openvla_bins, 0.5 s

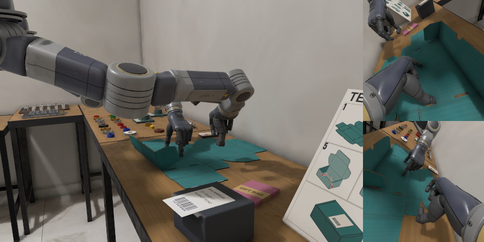R 107 64 958, -1 93 37, -13 -37 92, 30, tips 16 16 107, 16 78 107, 7 43 74, -10 40 66, -22 39 60. L -26 105 1124, -12 99 9, -50 -14 86, 67, tips 16 10 122, 15 -101 125, 6 -44 75, -10 -40 66, -21 -39 60. Base. Camera 1095, -3 -98 -20

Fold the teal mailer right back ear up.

145 162 131 122 137 126 78 128 128 128 128 128 128 128 128 128 128 128 128 128 128 128 128 128 128 128 128 128 138 128 128 128 128 128 128 128 128 128 128 128 128 128 128 128 128 128 128
